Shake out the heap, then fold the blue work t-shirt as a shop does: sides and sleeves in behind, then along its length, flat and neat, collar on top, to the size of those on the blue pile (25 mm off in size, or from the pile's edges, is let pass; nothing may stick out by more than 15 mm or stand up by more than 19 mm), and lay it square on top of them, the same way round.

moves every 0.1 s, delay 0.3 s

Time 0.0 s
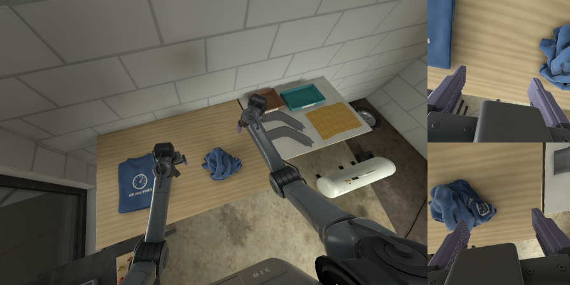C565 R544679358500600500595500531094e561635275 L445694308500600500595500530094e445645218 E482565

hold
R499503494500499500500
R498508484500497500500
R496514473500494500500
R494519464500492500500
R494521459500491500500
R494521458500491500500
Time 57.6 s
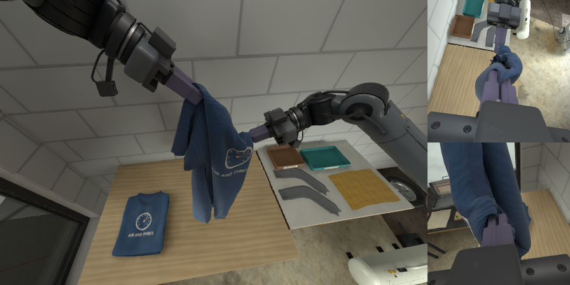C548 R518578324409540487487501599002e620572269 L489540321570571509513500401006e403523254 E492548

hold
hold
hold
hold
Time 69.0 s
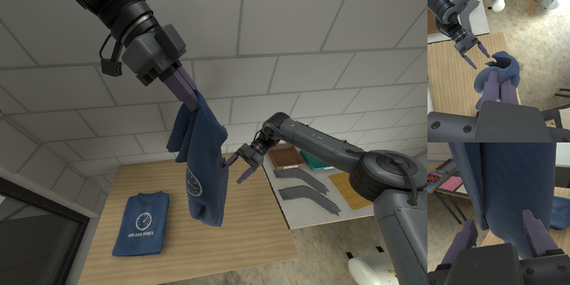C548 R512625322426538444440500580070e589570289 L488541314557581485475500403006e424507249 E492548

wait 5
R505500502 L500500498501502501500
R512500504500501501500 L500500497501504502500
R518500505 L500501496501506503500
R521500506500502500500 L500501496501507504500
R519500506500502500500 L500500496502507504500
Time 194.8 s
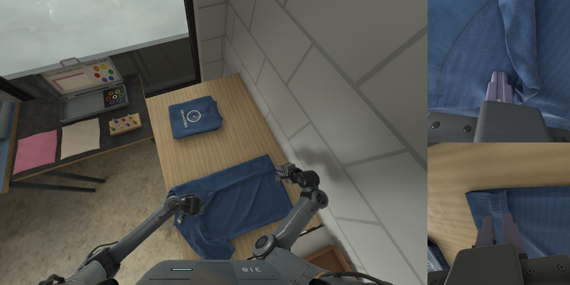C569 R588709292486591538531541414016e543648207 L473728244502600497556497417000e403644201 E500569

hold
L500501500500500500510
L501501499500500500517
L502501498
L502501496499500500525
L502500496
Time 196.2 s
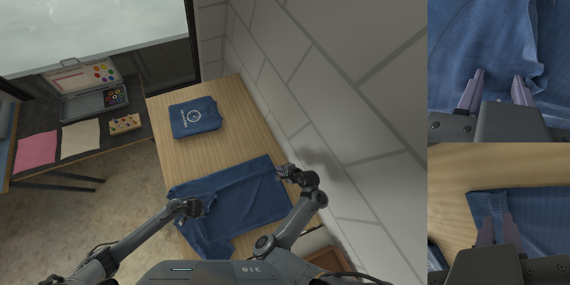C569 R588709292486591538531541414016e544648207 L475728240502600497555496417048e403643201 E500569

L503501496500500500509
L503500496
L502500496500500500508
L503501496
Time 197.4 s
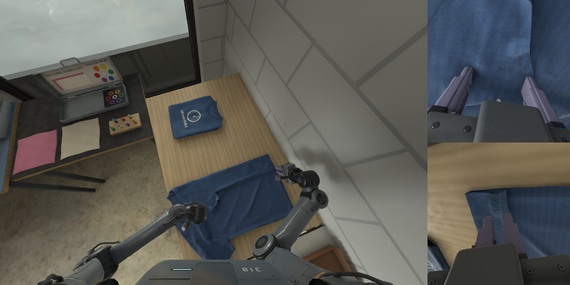C569 R588709292486591538531541414016e543648207 L478728236502600497555497417075e402643202 E500569

R498495501 L501486499
R495490502e499500501 L501472499
R492488504500499499500e503501499 L500466500499499499500
R491489504500497499505e504501500 L500466501500497500500
R489491505500491498500e504500506 L499475501500492501500
R489493506500485497510e505500511 L498485502500487501503
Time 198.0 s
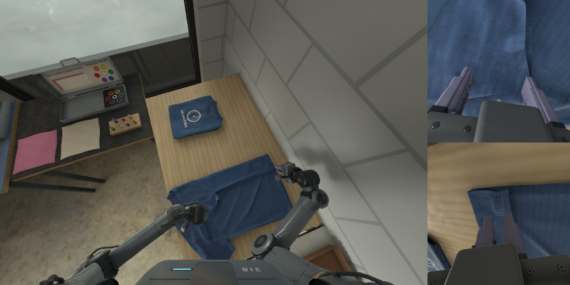C569 R587706292486591538531541414016e544649208 L478720236502600497555496417075e406643192 E500569

R489495506501483497500 L498490504500484500500
R490496504500484497500 L498491504500485500500
R493497503500490498500e514502503 L499494502500491500500
Re527503489
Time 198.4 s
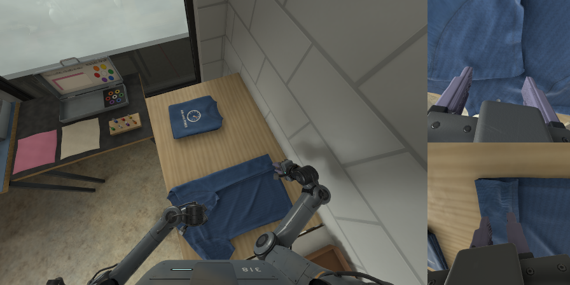C569 R582702295484592536546539420026e545649211 L477710236502600497567496426075e411642182 E500569

Re532503483
Re533501483
Re535499484
Re536497485
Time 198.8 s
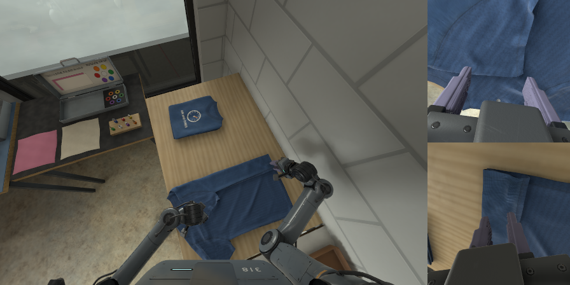C569 R580701296482592534556538427026e555649208 L477708237503600497575496434078e412642180 E500569

Re537495486
Re538492487
Re538490489
Re538488491
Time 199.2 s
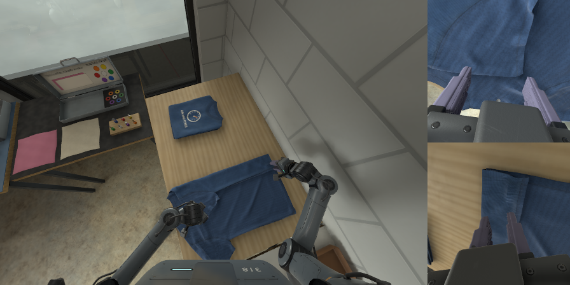C569 R580701296482592534556538426026e571648201 L477708237503600497575496434078e412642180 E500569

R500500500e538486494
Re538484496
Re538483499
R499499500500498500504e536482503 L500499501500498500500
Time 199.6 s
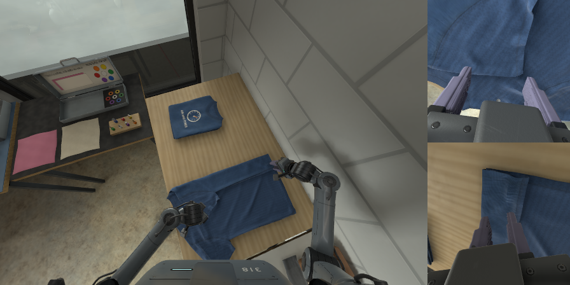C569 R580702296482592534556538426026e588643197 L477708237503600497575496434078e412642181 E500569

R495498502500491498500e528484510 L499496504500492501500
R491496504500486497508e517490515 L497493507500487501500
R489496505500483497500 L495492509500485500500
R489496505500482496504 L494492509500484500503
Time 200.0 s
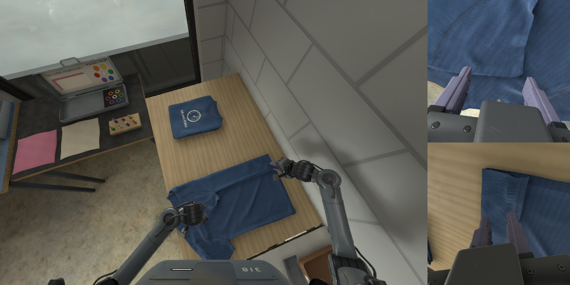C569 R579701296481592533558538428026e603635199 L477708237503600497577496436078e413642180 E500569

R490496505500483496500 L494492512500484500500
R489496505500483496505 L494493514500484500500
R489496505500483496500 L493494514500484501500
R489496505500483496504e507493520 L492494515500485501500
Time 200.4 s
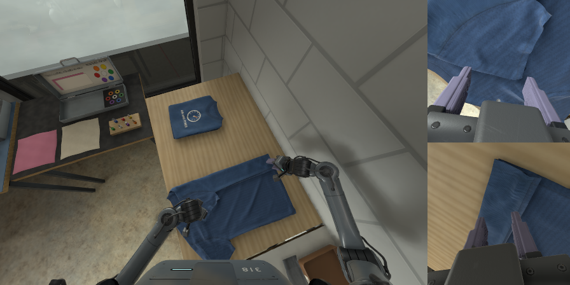C569 R575700298479594528577534446038e606634207 L475704242503600498589497455078e417642176 E500569

R489497505500483496500e512489522 L491494517500485500500
R490497505500483496504e512488523 L491494518500484500500
R490497505500483497500e509488523 L490494520500484501500
R489497506500483497504e507488524 L490495521500485501503
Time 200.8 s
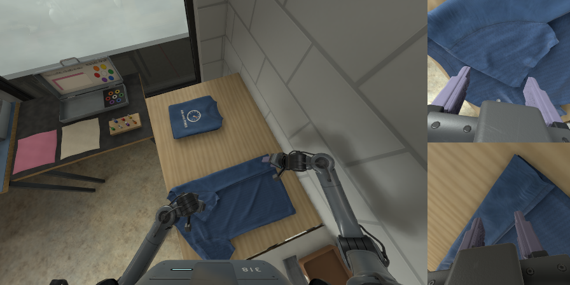C569 R570698300478595523590528468047e609631216 L471702248503600498598497478081e423642175 E500569

R490497506500483496500e505488524 L489495522500485500500
R490497505500483496505e503489524 L488496523500484500504
R490498505500483496500e502490524 L487496525500484501500
R489498505500483496504e500490524 L487496527500485501500
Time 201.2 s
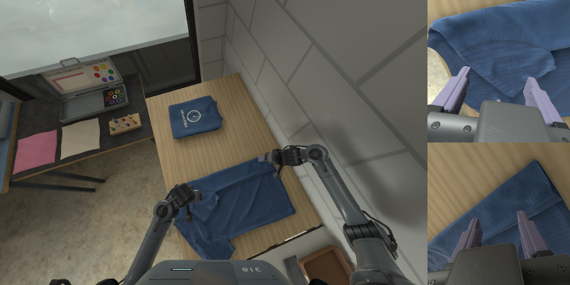C569 R565697303478596517597523493055e612626226 L467699257502600498600498502081e430644177 E500569

R490498506500483496500e499489524 L486496528500485501500
R490498506500483497504e498489523 L486497528500484501500
R490498506500483497500e496490523 L485497530500484500500
R490498506500483496504e495490523 L484497531500485500503
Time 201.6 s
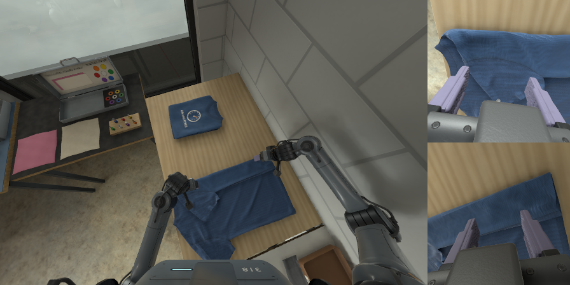C569 R560696305481597512597517519064e612621236 L462697268502600499597498526085e435646185 E500569

R490498506500483496500e494490523 L484498532500484501500
R490499506500483496505e493490523 L483498533500484501504
R490499506500483496500e492489522 L482498534501485501500
R490499506500483496504e491489522 L482498536501485500505
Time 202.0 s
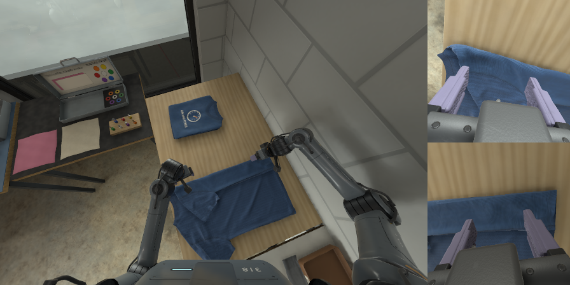C569 R556695308484598507589511543072e611617246 L455696282502600499587499549085e438648196 E500569

R490499507500483496500e490489522 L481498537500484500500
R490499507500483496504e489489521 L481499538500484501500
R490498507500483496500e489488521 L480499539500485501500
R490499507500484496504e488488520 L479499540500485500500
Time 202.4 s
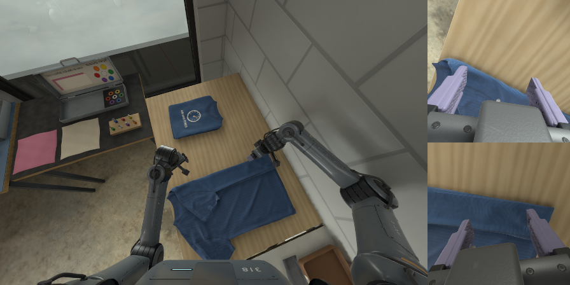C569 R552695310489599503575506566081e607612256 L447695298502600499573499568090e439649211 E500569

R490499507500483496500e487487520 L479499542501484500500
R490500507500483497504e487487519 L478499542501484501503
R491500507500485497500e487487518 L479499539500486501500
R492500506500487497500e487488516 L482499536500488500500
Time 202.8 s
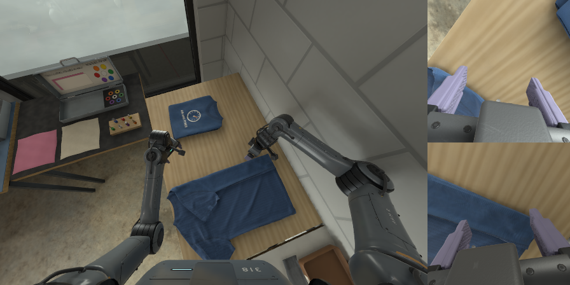C569 R548694314495600501556502583089e602606265 L438695315501600499554500584090e436647228 E500569

R494499505500490497500e490490512 L486500528500491500500
R496500502500493498500e493493508 L491500519501494501500
R499500501 L496500509501497501500
R500500500500499500500 L499500502500499500500
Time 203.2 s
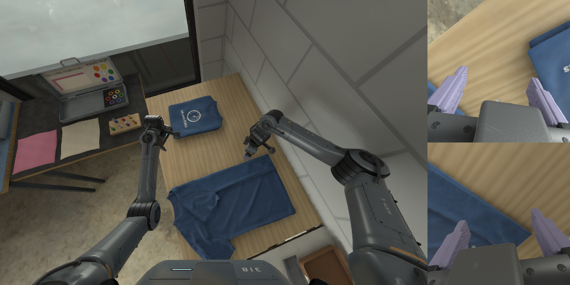C569 R544694316499600501536500593093e596601272 L430695332501600499536500593093e433642243 E500569

hold
L500500500
hold
hold
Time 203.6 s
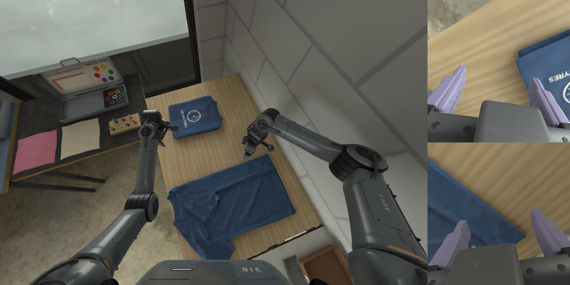C569 R543694317500600501532499595093e596600273 L428695336500600499532501595093e432641246 E500569

hold
B500501497
B500503493
B500505488
B500507484
B500508480
B500510475
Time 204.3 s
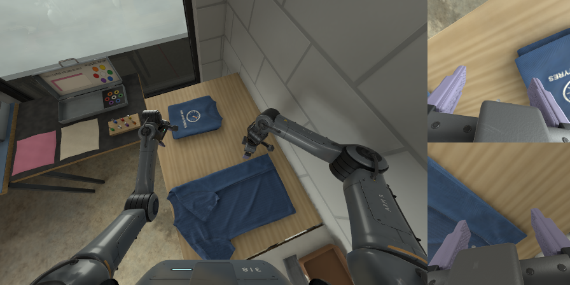C569 R543694317500600501532499595093e596600272 L428695336500600499532500595093e432641246 E500569

B500512470
B500514466
B500515463
B500517458
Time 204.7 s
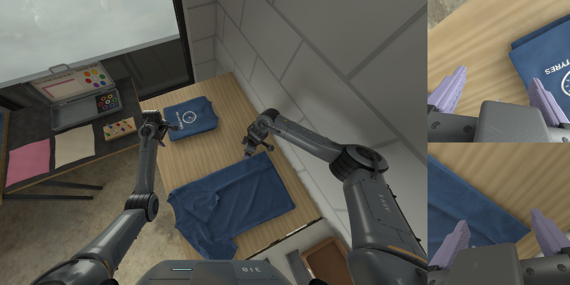C569 R543694317500600501532499595093e596600272 L428695336500600499532500595093e432641246 E500569

B501519454
B501520451
B501521447
R500500500 B500523443
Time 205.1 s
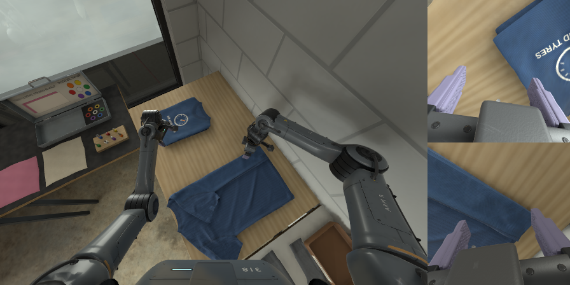C569 R543694317500600501532499595093e596600271 L428695336500600499532500595093e432641247 E500569

B500524440
B501526437
B502527434
B501528431
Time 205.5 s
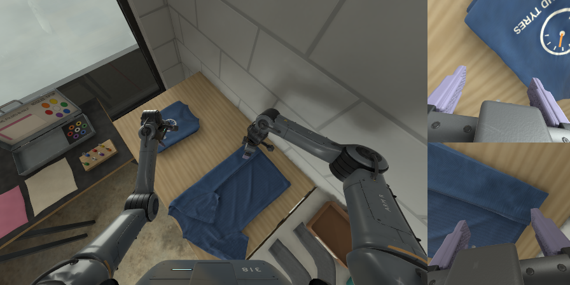C569 R543694317500600501532499595093e596600270 L428695336500600499532500595093e432641247 E500569

B501529428
B501530426
B502531424
B502531422
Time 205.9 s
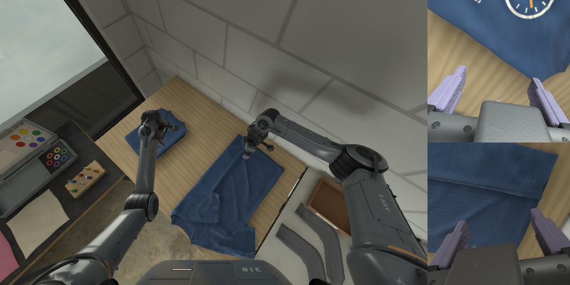C569 R543694317500600501532499595093e596600270 L428695336500600499532500595093e432641248 E500569

B502532420
B502533418
B502533418
B502534417
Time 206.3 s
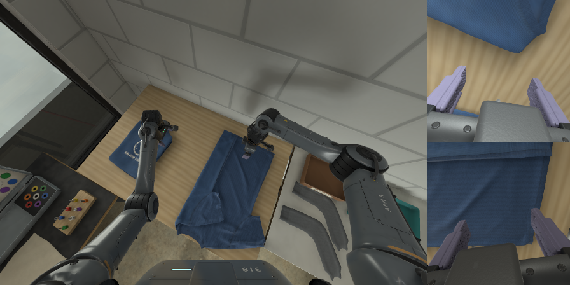C569 R543694317500600501532499595093e596600270 L428695336500600499532501595093e432641248 E500569

B502534416
B502534415
B502534415
B502535415
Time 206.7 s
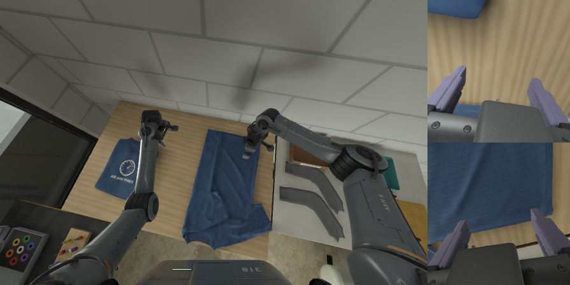C569 R543694317500600501532499595093e596600270 L428695336500600499532501595093e432640248 E500569

B502535415
B502534415
B502533416
B502533417
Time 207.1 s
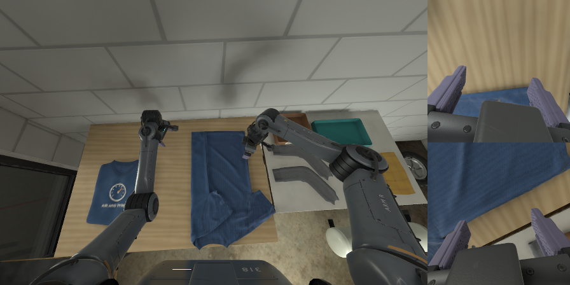C569 R543694317500600501532499595093e596600270 L428695336500600499532501595093e432640248 E500569

B502533418
B501533420
B501532422
B502531423
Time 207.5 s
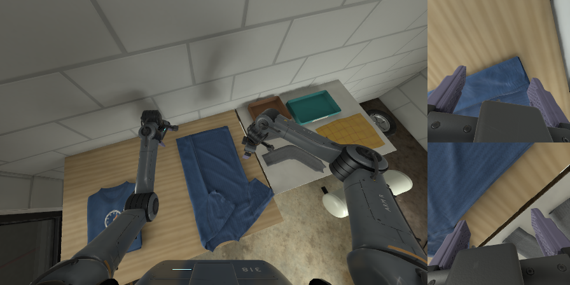C569 R543694317500600501532499595093e596600270 L428695336500600499532501595093e432641248 E500569

B502530425
B501529428
B501528430
B501527433
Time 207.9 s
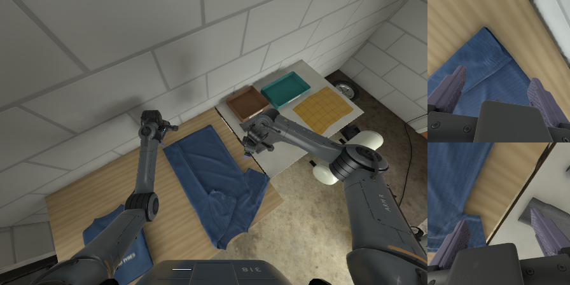C569 R543694317500600501532499595093e596600270 L428695336500600499532501595093e432640248 E500569

B501526435
B501525438
B501524442
B501522446
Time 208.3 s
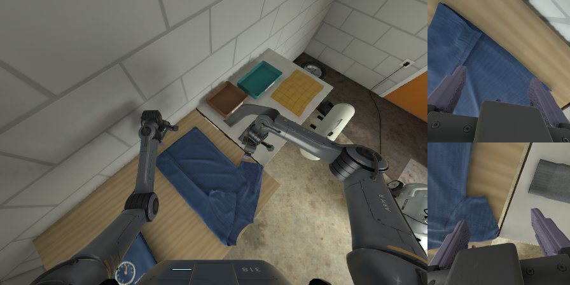C569 R543694317500600501532499595093e596600270 L428695336500600499532501595093e432641247 E500569

B501520450
B500519453
B500518457
B500516461
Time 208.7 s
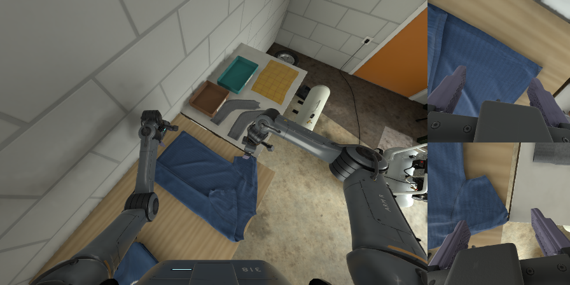C569 R543694317500600501532499595093e596600271 L428695336500600499532501595093e432641247 E500569

B500514465
B500512469
B500511473
B500509478
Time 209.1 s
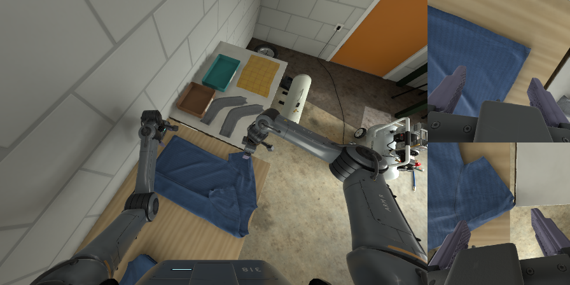C569 R543694317500600501532499595093e596600272 L428695336500600499532501595093e432641246 E500569

B500507483
B500505487
B500503491
hold
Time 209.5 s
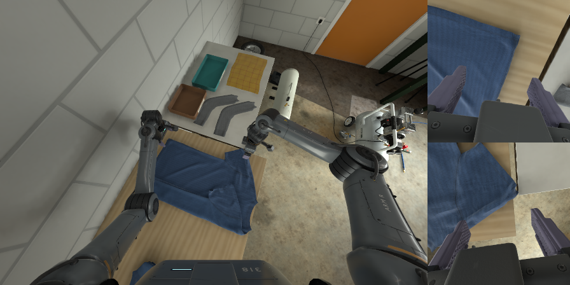C569 R543694317500600501532499595093e596600272 L428695336500600499532500595093e432641246 E500569

hold
hold
R497502500500504500493
R495504501500509500478
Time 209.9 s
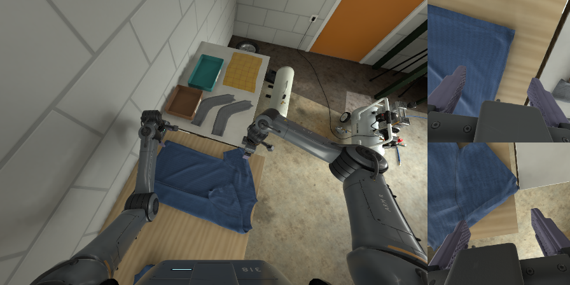C569 R543694317500600501532499595093e596600273 L428695336500600499532500595093e432641246 E500569

R492506501500514500500
R491508501501517499463
R491511501501518499500
R491513501500518500473
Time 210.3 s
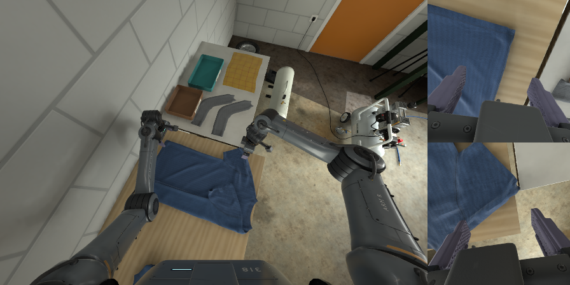C569 R542695317500600500541499591090e594602273 L428695336500600499532500595093e432641246 E500569

R492513501500518500500
R493514501501518499484
R494516500501518499500
R494517500501518500484
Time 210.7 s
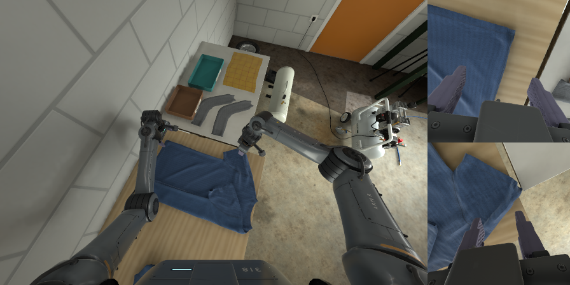C569 R537700318501600501564499577041e589606273 L428695336500600499532500595093e432641246 E500569

R495518501501518500500
R496518501500517500488
R496519501500516500500
R497519501501515499500
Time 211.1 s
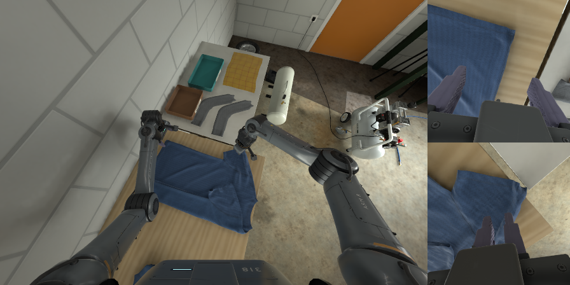C569 R535708318502600501583497556011e584611272 L428695336500600499532500595093e432641246 E500569

R498521500501512499500
R499523501500509500500
R499524501500507500500
R499522500501506500500
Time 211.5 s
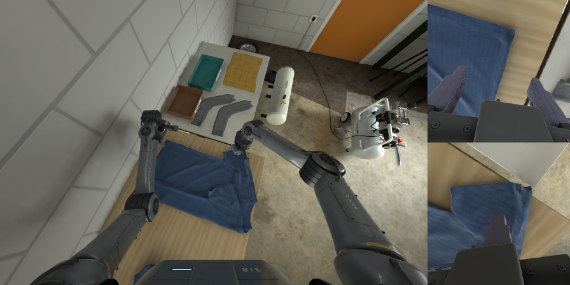C569 R533716318504600501594496534000e578616271 L428695336500600499532500595093e432641246 E500569

R499518500501504500500
R500513500500503500500
R500506501
hold
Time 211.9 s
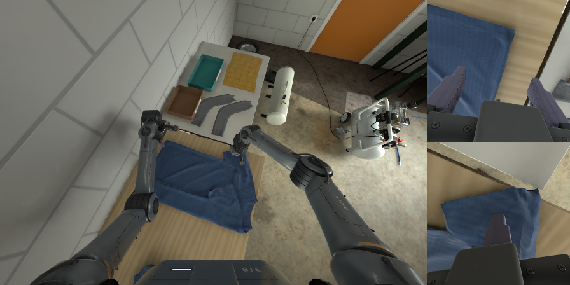C569 R533726318504600501597496524000e572620269 L428695336500600499532500595093e432641246 E500569

hold
R500501500500500501510
R500501500500500501518
R502501500
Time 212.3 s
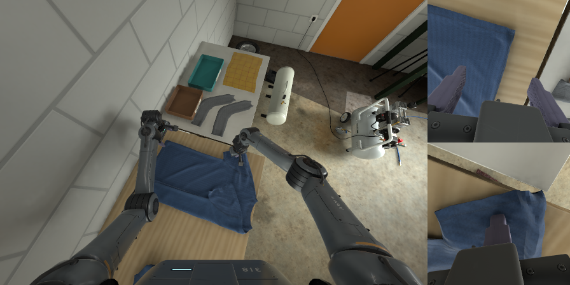C569 R533729319504600501597496522000e571620269 L428695336500600499532500595093e432641246 E500569

R504501500500500500524
R504501500
R504501500500500500509
R506501501
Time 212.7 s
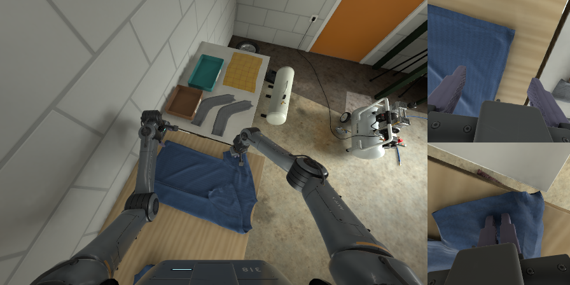C569 R534729319503600501597497522024e572620269 L428695336500600500532500595093e432641246 E500569

R505501501500500500509
R506501501
R505501500500500499508
R506501500
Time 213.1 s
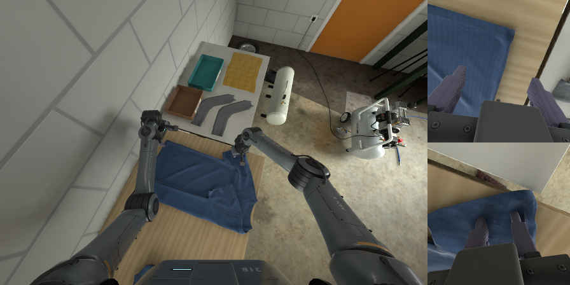C569 R535729319503600501597497522043e573620269 L428695336500600499532500595093e432641246 E500569

R505501500500499500509
R506501501
R505501500500500499509
R506501501
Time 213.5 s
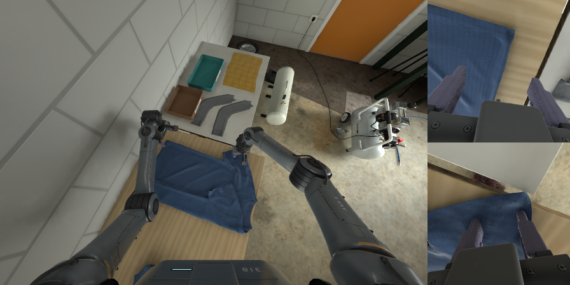C569 R538729320503600501597497522060e574619269 L428695336500600499532500595093e432641246 E500569

R505501501500500500509
R506501501e502497502
R505501500
R506500501
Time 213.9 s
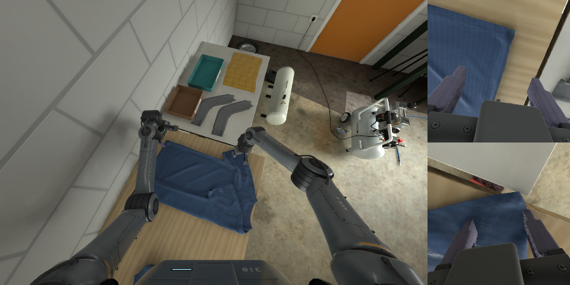C569 R540728320503600501597497523078e575619269 L428695336500600499532500595093e432641246 E500569

R506501501
hold
hold
hold
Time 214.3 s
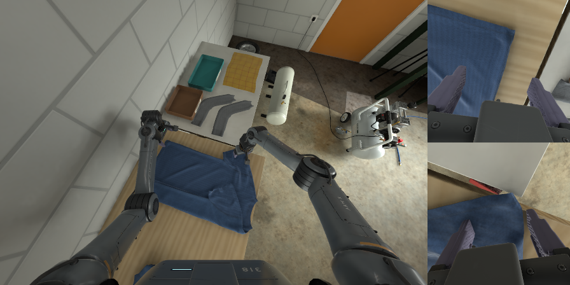C569 R542728321502600501597497523080e576618269 L428695336500600499532500595093e432641246 E500569

R501492500 L498505502
R501483500500500499497 L496510504
R500480500500497499500 L495512505
R499482500500493500495 L495513505501501501493
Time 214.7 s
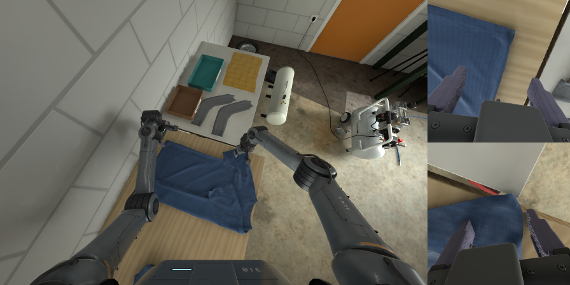C569 R542727321502600501597497523080e578618269 L428696336500600499532500595093e432640246 E500569

R499487500500488500500 L496513503
R500491501499483500496 L497512503500500500488
R499492501499482500500 L497510503
R499493501499482500496 L497509503500500500494
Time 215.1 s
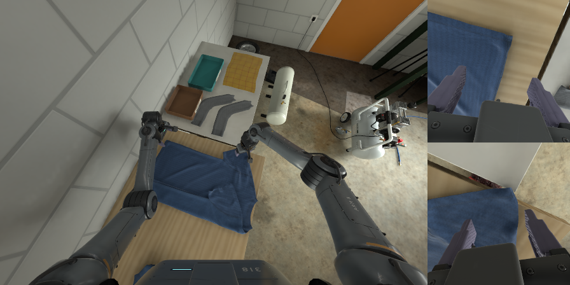C569 R542720321503600501594497533075e582615270 L426702338500600500533500594087e431639248 E500569

R500494501499482500500 L497510502
R500494502500482501496 L497510502500500500495
R499494502500482501500 L498509502
R499495502499482500497 L498509503501500500495
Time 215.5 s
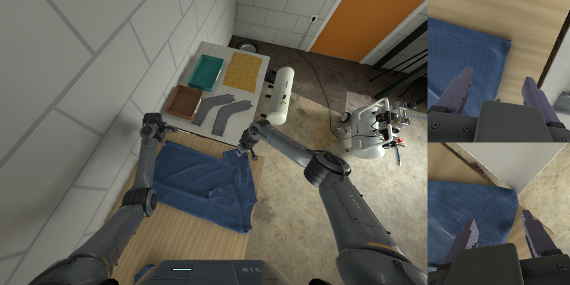C569 R542717321503600501582497558067e583612272 L425706339500600500533500594075e430638250 E500569

R498496502499482500500e498491507 L497508502
R498496503500482500496 L498507502500500500495
R499496503500482500500 L499507502
R499497503499482500496 L498506501500500500495
